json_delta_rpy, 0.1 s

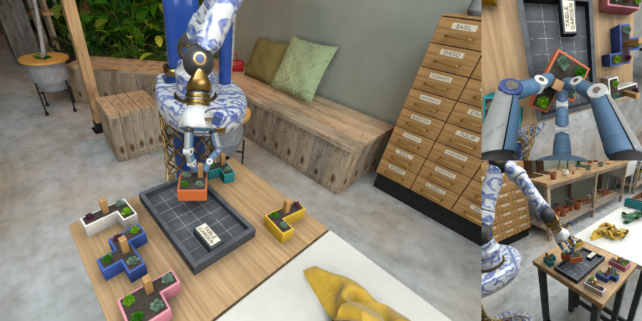R 490 -89 121, 46 -15 -87, -24 -97 4, 6, tips 0 -20 146, 5 4 145, -5 4 145. Base. Camera 1034 -193 522, -76 31 -57, 34 94 5

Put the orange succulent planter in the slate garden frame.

{"arm": {"position": {"x": -2.3, "y": -7.5, "z": -0.7}, "rotation": {"roll": -0.1, "pitch": 0.2, "yaw": -6.3}, "grip": 0.12}}
